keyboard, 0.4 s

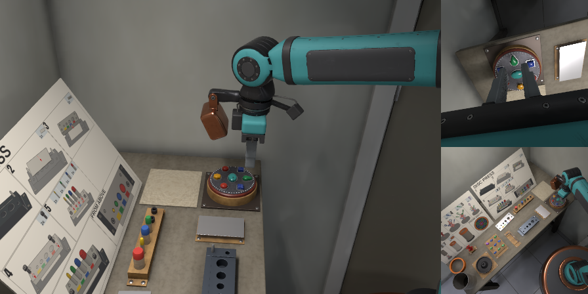R 82 519 767, 0 100 0, -7 0 -100, 23. Camera 619, 2 54 84, 100 -3 0

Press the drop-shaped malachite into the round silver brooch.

> d16 r52 s9
